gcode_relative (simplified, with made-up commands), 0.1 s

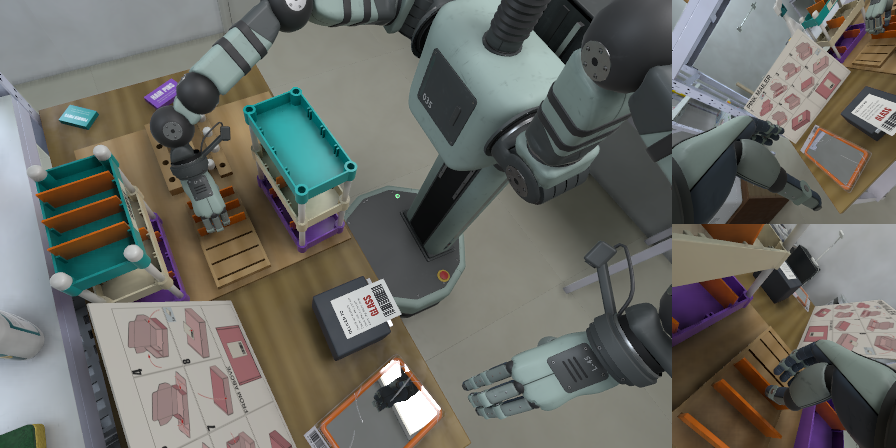R 598 -10 873, -1 -1 -100, -5 100 -1, 15, tips 12 26 104, 18 53 105, 4 54 105, -10 54 102. L 341 447 1118, 0 0 -100, -100 0 0, 81, tips 13 10 103, 18 -89 104, 3 -89 105, -11 -90 102. Base. Camera 575 385 1576, -24 -37 -90, -91 41 8

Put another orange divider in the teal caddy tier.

T1 G91 G1 X-0.4 Y0.9 Z-6.3 A0.0 B0.0 C0.0 S15.2
T1 M100 (thumb) 0.0 1.2 -0.1
T1 M100 (index) 0.2 -1.6 -0.3
T1 M100 (ring) 0.0 -1.0 0.0
